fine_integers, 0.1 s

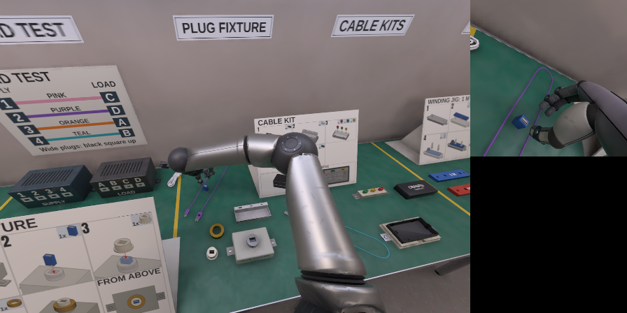R 577 -155 869, -1 0 -100, 58 -82 0, 24, tips 12 21 104, 20 58 106, 5 58 105, -8 34 56. Base. Camera 126 -42 1357, 67 -37 -64, -48 -88 0
57707,-15478,86857,-29916,-9547,79,2436,1211,2100,10447,2026,5800,10556,548,5791,10522,-823,3367,5595,0,0,0

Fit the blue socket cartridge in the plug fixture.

57832,-15483,86163,-29907,-9569,81,2350,1233,2118,10443,2026,5700,10556,544,5733,10517,-825,3367,5585,-15,12,1
